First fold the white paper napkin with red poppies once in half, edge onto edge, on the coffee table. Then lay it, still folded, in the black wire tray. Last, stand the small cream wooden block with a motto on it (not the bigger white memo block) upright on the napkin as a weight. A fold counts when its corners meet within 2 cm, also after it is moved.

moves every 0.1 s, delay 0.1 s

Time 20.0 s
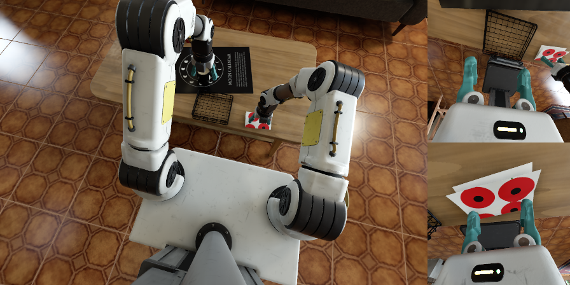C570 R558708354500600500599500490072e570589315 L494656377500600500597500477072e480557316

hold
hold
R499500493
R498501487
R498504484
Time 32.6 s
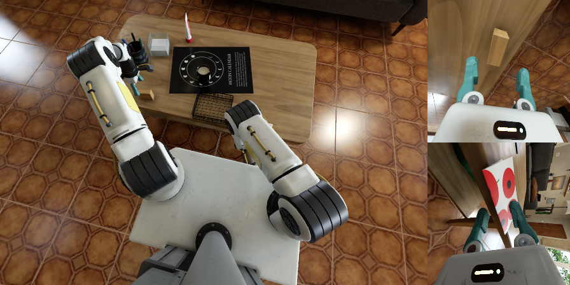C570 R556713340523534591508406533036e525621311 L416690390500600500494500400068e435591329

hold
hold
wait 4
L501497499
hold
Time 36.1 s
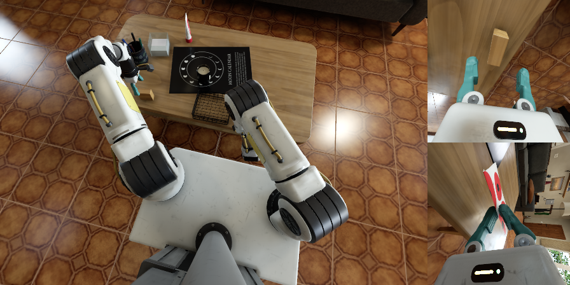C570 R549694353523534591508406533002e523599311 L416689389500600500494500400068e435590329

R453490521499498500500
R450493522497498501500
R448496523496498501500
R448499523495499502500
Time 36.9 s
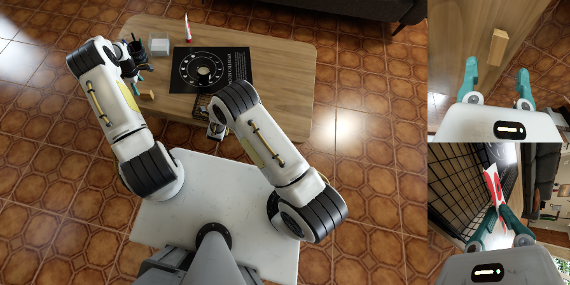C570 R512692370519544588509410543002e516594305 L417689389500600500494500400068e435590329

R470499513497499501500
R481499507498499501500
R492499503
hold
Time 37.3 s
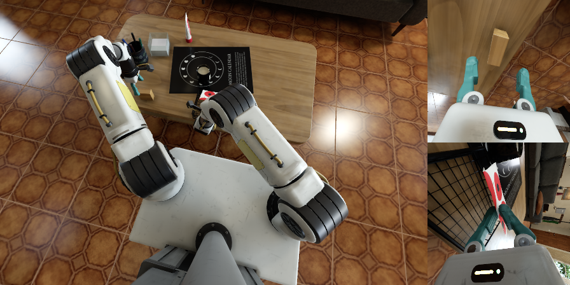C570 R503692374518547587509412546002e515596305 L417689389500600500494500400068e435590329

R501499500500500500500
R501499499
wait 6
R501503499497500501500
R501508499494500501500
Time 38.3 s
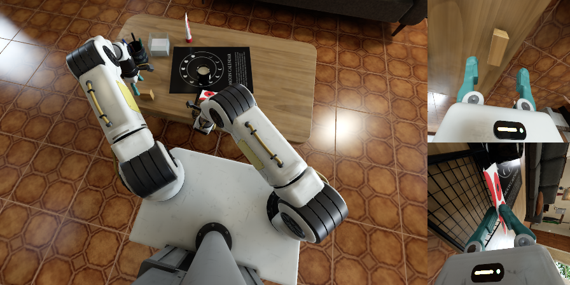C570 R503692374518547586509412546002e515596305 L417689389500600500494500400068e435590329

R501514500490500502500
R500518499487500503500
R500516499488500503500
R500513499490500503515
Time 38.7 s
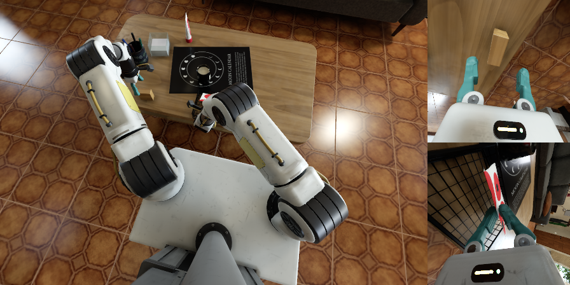C570 R503698374516559579512419558002e518597307 L417689389500600500494500400068e435590329

R501508499492500502500
R501505499493500502500
R500504497490500503500
R500504495485500505516
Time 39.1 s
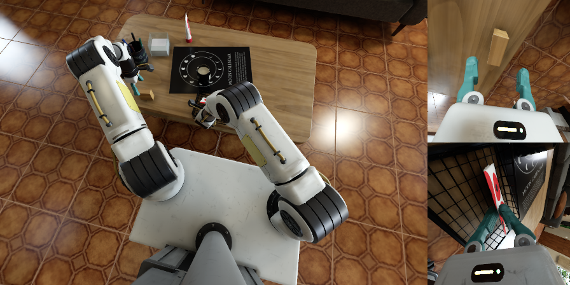C570 R503702374515567573514426566008e520597308 L417689389500600500494500400068e435590329

R500508493476500507500e524493512
R500512493470500510500e537501519
R498513495476499510500e535507517
R498511496486499509500e521508510
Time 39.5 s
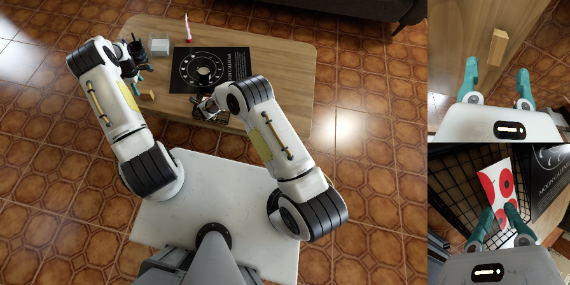C570 R503706372508587548520451585018e530597314 L417690389500600500494500400068e435590329

R498507495495500506500e509505504
R500504496e502503501
R501502497500500502500
hold
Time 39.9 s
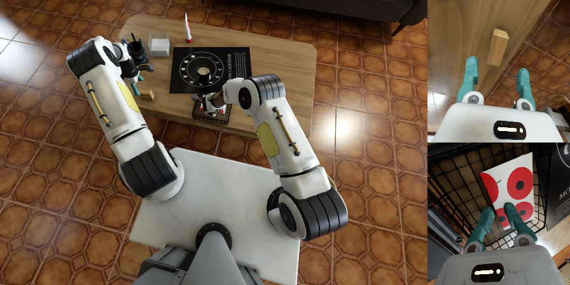C570 R502709371501591542523459588018e532598314 L417690389500600500494500400068e435590329

hold
R500500499
hold
hold
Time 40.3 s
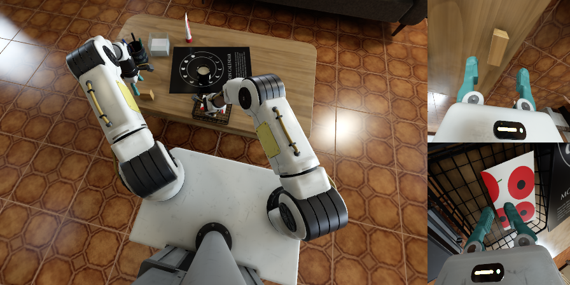C570 R502709371500591542523459588018e532598314 L417689389500600500494500400068e435590329

hold
R500491496
R499481493
R499468491
R499460491
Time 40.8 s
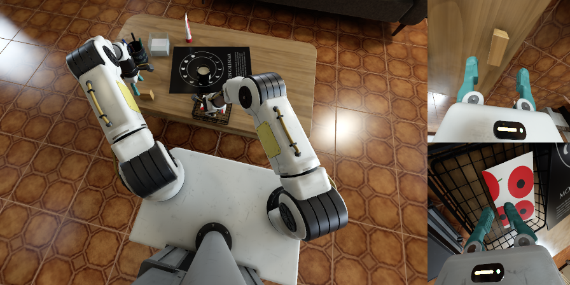C570 R502705369500591542523459588018e532592313 L417689389500600500494500400068e435590329

R499462493
R499470494
R500483497
hold
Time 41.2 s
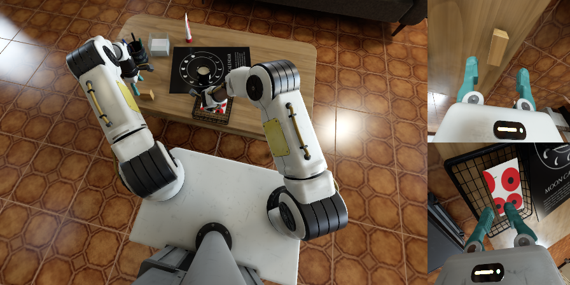C570 R501692367500591542523459588018e535582311 L417689389500600500494500400068e435590329

hold
hold
R509498497500500500505 L502505500500500500496
R518497495500500500513 L504512500500500500491
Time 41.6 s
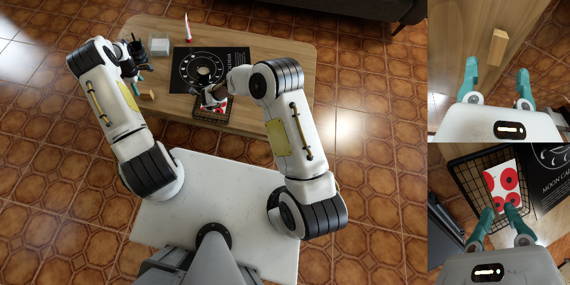C570 R502691366500591542523459588018e536581311 L417690389500600500494500400068e435590329

R532495492e505485495 L506522501
R541494489500500500523e507481493 L507527503501500500487
R550493486e512479492 L506528502
R555493485500501500510e523481495 L503526501501500500496
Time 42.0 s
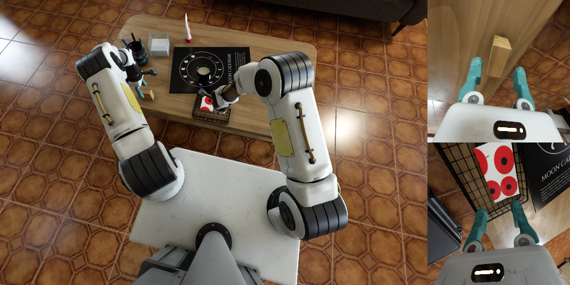C570 R516689363500591542523459588041e539574308 L419700390500600500494500400054e436598332

R557493485e534484497 L501521500
R557493485500500500510 L501517500500500500460
R556494485 L501509499500500500460
R555493484500500500508 L500503499500500500464
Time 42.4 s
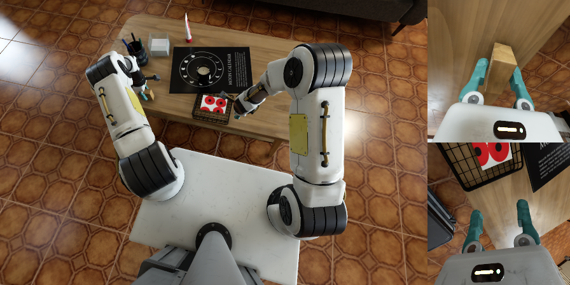C570 R537687358500591542523459588061e554568307 L419706391500600500494500400029e436605333

R553493486
R549494487500500500504
R539495490
R527497493
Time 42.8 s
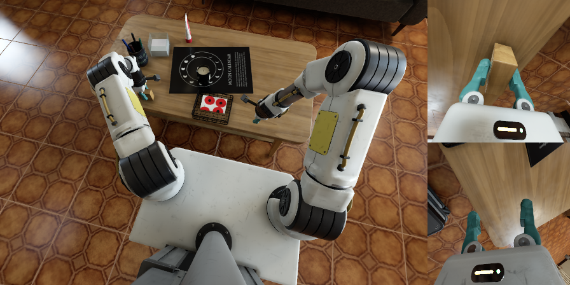C570 R555684353500591542523459588072e568565303 L418706391501600500494500400029e436605333

R515498496
R506499498
hold
hold
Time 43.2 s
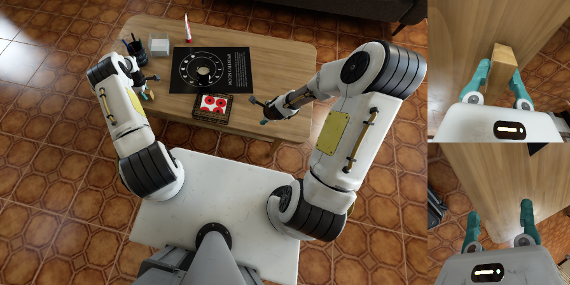C570 R559684352500591542523459588072e571565302 L419706391501600500494500400029e436605333

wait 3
R500499500
hold
hold
L503494499
L505486498
L509472499
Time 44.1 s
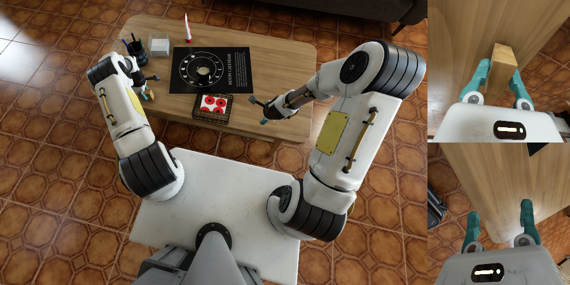C570 R559684352500591542523459588072e571565302 L419706391501600500494500400029e436603332

R500499499 L511464498
L511465499
L509474498500500500500
L505484499
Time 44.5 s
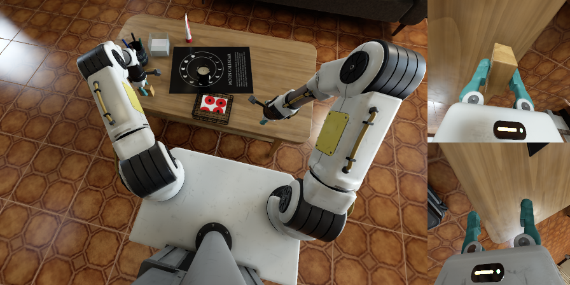C570 R559684352500591542523459588072e571565302 L423694390500600500494500400029e438591331

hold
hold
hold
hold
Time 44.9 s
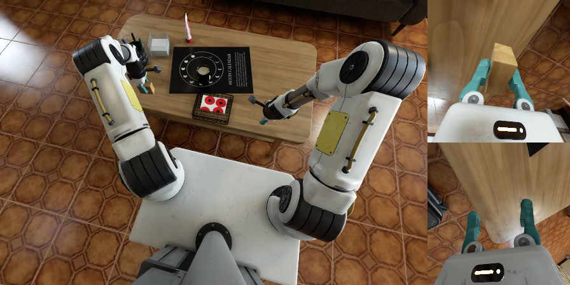C570 R559684352500591542523459588072e571565302 L424692390500600500494500400029e438590331

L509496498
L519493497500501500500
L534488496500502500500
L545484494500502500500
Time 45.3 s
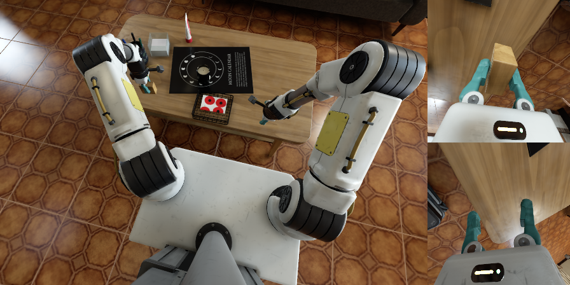C570 R559684352500591542523459588072e571565302 L430690389500600500493500400029e440586331

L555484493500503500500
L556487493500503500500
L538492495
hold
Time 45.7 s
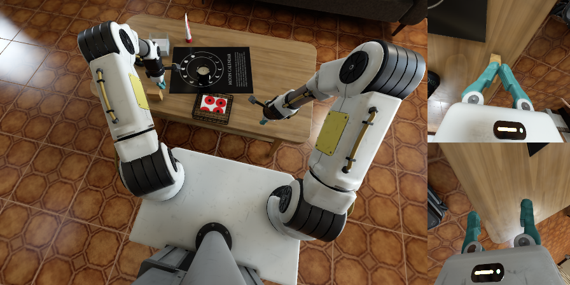C570 R559684352500591542523459588072e571565302 L449686387500600500490500400000e449578331

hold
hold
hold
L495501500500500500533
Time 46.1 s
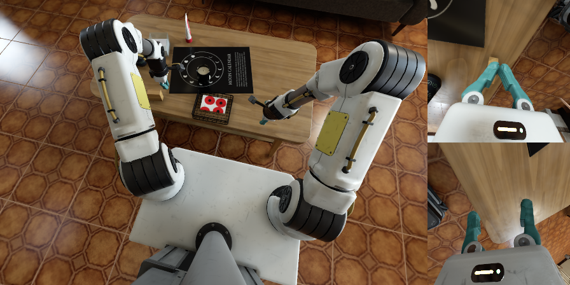C570 R559684352500591542523459588072e571565302 L449685387500600500490500400000e449578331

L488503501500499500540
L478507503500498500540
L471510504500498500540
L467513504500498500540
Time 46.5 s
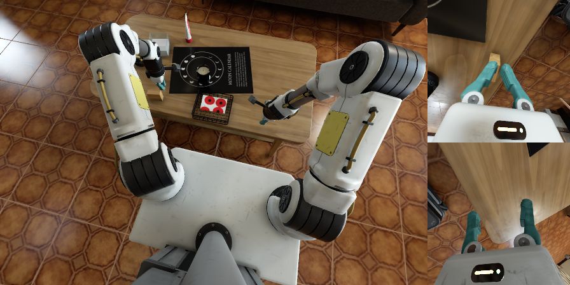C570 R559684352500591542523459588072e571565302 L442688388500600500492500400029e446582332

L467513504501498500537
L473510503
L481506502
L490502501500499501500
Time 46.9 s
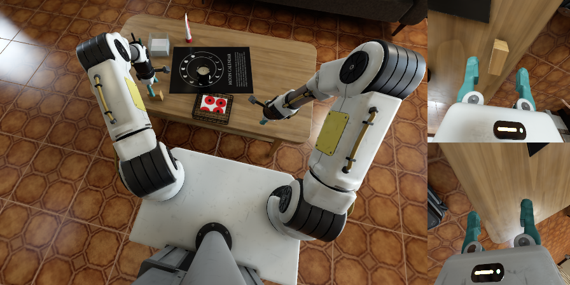C570 R559684352500591542523459588072e571565302 L431692390501600500494500400066e441588332

hold
hold
hold
L500507500500500500496
L500516500500500500490
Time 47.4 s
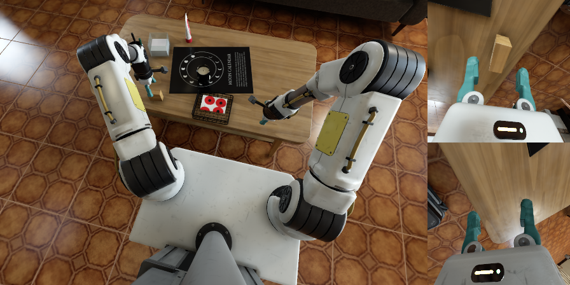C570 R559684352500591542523459588072e571565302 L430693390500600500495500400066e441589332

L500527499500499500500
L500530498501499500486
L500528498
L500522498
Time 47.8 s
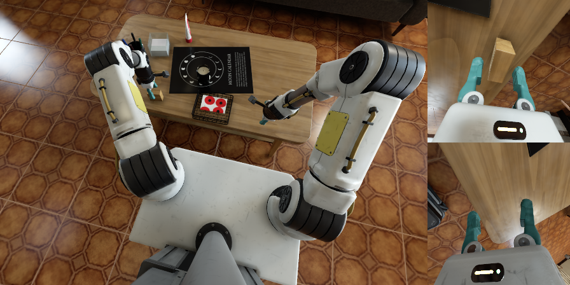C570 R559684352500591542523459588072e571565302 L430703390500600500495500400050e441598334

L500513499
hold
hold
L501498500500499500460
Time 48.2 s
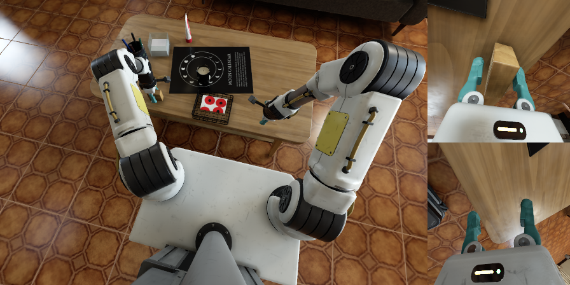C570 R559684352500591542523459588072e571565302 L430708390500600500495500400050e441601334

L501498500500499500460
L501499499500500500460
L500499499
hold
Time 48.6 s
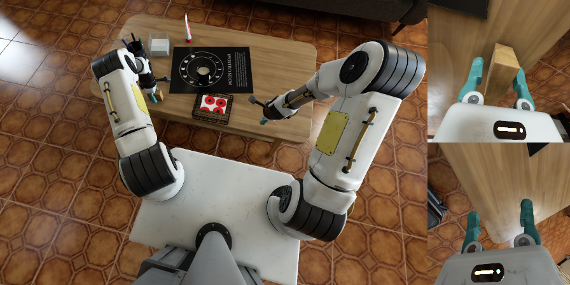C570 R559684352500591542523459588072e571565302 L430708390500600500496500400047e441601334

L500498499500500500462
hold
hold
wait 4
L503491500
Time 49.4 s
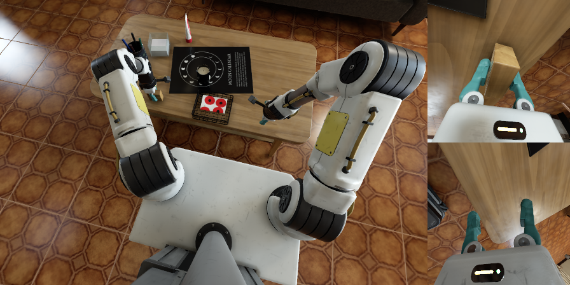C570 R559684352500591542523459588072e571565302 L430708390500600500496500400029e441601334

L506483499
L509471499
L511465498
L511466498
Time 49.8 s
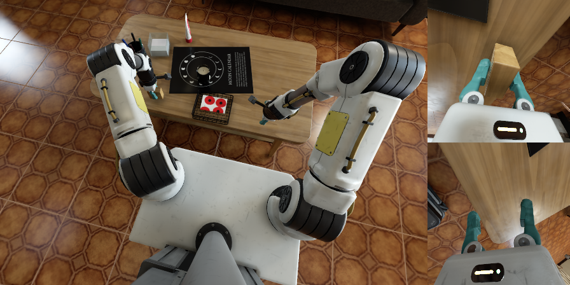C570 R559684352500591542523459588072e571565302 L433699389500600500496500400029e442592333

L509474498
L505485499
hold
hold
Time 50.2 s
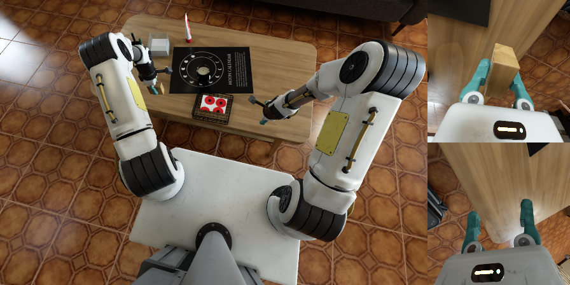C570 R559684352500591542523459588072e571565302 L435693389500600500496500400029e443587332

hold
L509496498
L519493497500501500500
L534489495500502501500
L545487494500503500500
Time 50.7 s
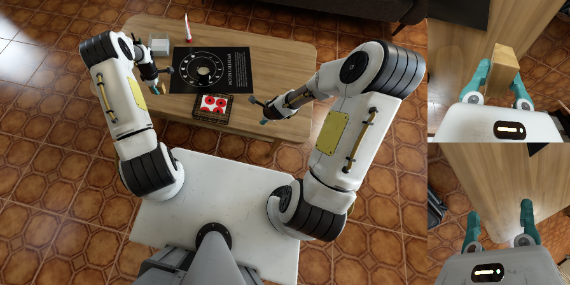C570 R559684352500591542523459588072e571565302 L440692389500600500495500400029e446584332

L555487493500504500500
L559490492500504500500
L561494492500504500500
L561498492500504500500
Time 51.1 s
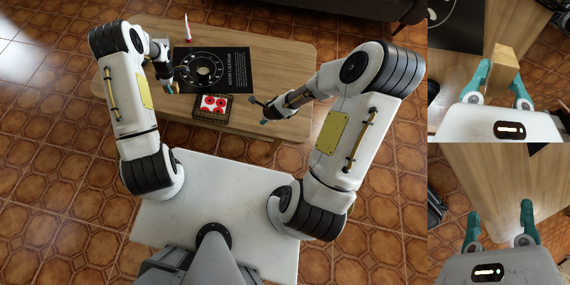C570 R559684352500591542523459588072e571565302 L460688386500600500491500400029e457578333

L560500492500504500500
L561501491500504500500
L560501492500504500500
L560502492500504499500
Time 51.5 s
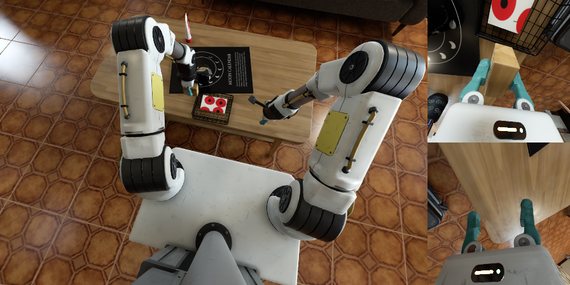C570 R559684352500591542523459588072e571565302 L483688383499600500485500401029e469578334

L555508493500504499500
L547516493500503499500
L529526495500502500500
L513533498
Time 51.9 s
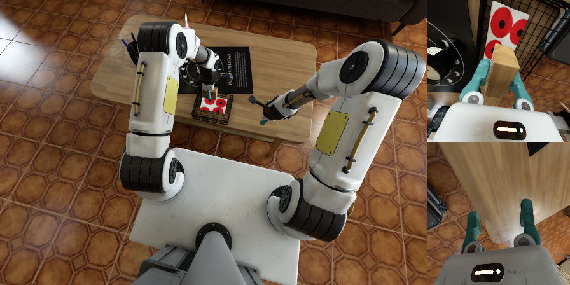C570 R559684352500591542523459588072e571565302 L503693381500600500481500402029e479583335

L502530500
L500523500
L499515499
L499512499
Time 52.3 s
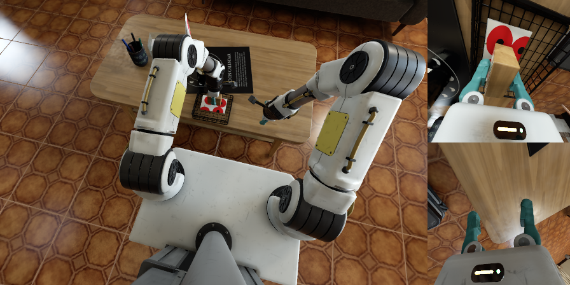C570 R559684352500591542523459588072e571565302 L504704381500600499480499402029e481592337

L499507499
hold
hold
hold
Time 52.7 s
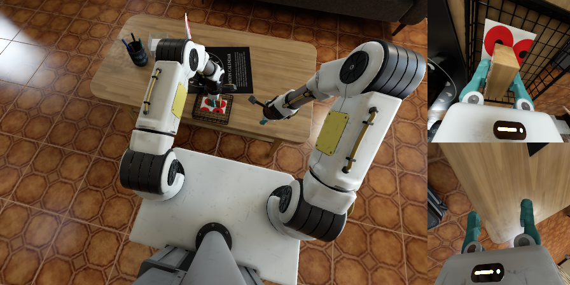C570 R559684352500591542523459588072e571565302 L504707381500600500480500402029e481593338

L500499500
L500500500500500500517
hold
hold
hold
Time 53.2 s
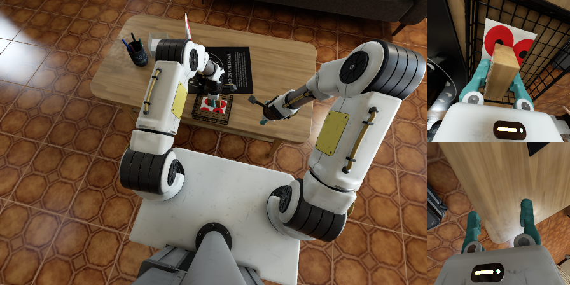C570 R559684352500591542523459588072e571565302 L504707381500600500480500402035e481593338

hold
hold
hold
L500493499
L500484499
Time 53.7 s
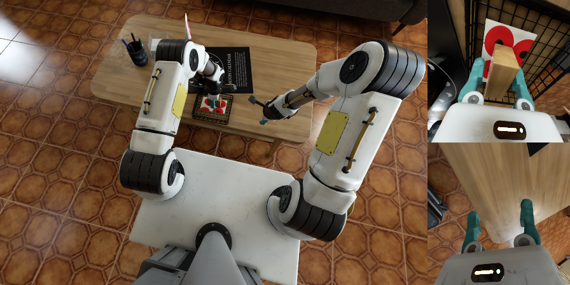C570 R559684352500591542523459588072e571565302 L504707381500600500480500402046e481593338

L499472498
L498464495500500500512
L495461485
L491463474500500500522
